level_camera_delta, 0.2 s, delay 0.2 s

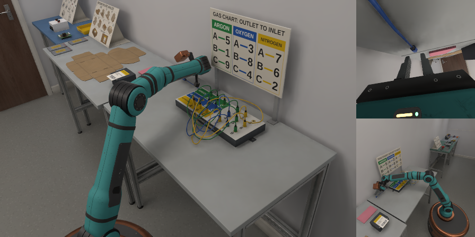R -27 800 1578, -42 57 70, -86 0 -51, 26. Base. Camera 1717, -5 57 82, 100 8 0

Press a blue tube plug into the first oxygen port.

R500522501 B500500500
